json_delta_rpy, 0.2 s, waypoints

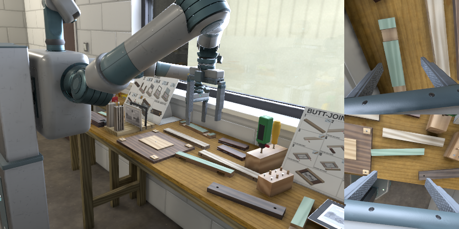R 439 -388 248, 0 0 -100, 0 -100 0, 128. L 766 -58 65, 0 0 -100, -99 12 0, 101. Base. Camera -317 -1038 529, 65 71 -28, 74 -67 4

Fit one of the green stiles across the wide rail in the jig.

{"right": {"position": {"x": 0.2, "y": 0.0, "z": -0.3}}, "left": {"position": {"x": -1.0, "y": -1.1, "z": -28.6}}, "base": {"forward": -0.1, "left": 0.0, "turn_left": 0.0}}
